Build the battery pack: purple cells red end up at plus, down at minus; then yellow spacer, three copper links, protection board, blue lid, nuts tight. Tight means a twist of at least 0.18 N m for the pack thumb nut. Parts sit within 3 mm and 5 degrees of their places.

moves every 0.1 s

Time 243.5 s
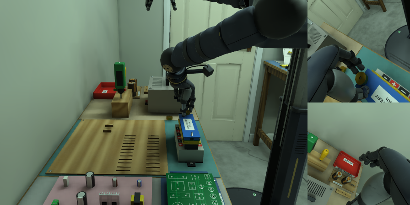C521 R509500546500600500400500507096t515488623i521606624m504606625r487607622l472604602e559478617 L529585451501600499466500406032t515477624i524430625m506430625r490460564l479462558e562504375

L501500500500454501500
L501500500501460501500l500499501e523490486
L501500500501466500500
L500499501500469500500t500499500i500501500m500502500e515502494
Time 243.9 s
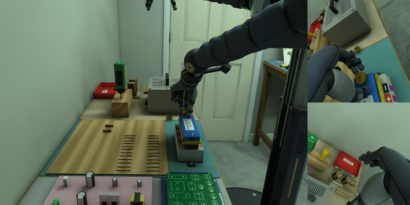C521 R509500546500600500400500507096t515488623i521606624m504606625r487607622l472604602e559478617 L529585451500600500525500403032t515477624i524430625m506430625r490459566l478461559e572500369

L501500501500470500500t500496500i500505500m500505500
L501500501500470500500m500505500e517515496
L500499500500470500500t500496500i500505500m500505500e517519497
L499500499500475500500t500497500i500505500m500501499
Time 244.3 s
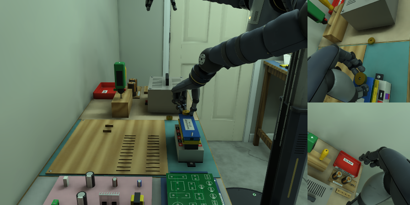C521 R509500546500600500400500507096t515488623i521606624m504606625r487607622l472604602e559478617 L530585452501600500564499423024t515473624i524435625m506433626r490459566l478461559e579506368

L499500499500487501500t500497500i500505500m500501499
L499500499500496501500t500497500i500499500
Lt500498499i499502499m500503499
Lt501493498i499505498m500505498r500500498l501500498
